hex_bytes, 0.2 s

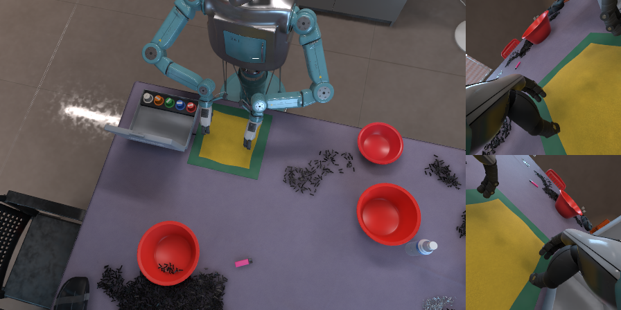R -202 1713 708, 0 100 0, -22 0 -98, 44, tips 15 17 124, 21 76 126, 5 77 125. L -3 1726 642, 0 100 -1, 27 1 96, 62, tips 15 -8 124, 21 -85 125, 4 -85 125. Base. Camera 1800, -5 95 31, 100 5 0

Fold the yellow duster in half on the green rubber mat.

87E86C92680A82186D89B80080080080080080080080080080C7EB8B87EE7F77F15AC800800800800800800800800800800800800
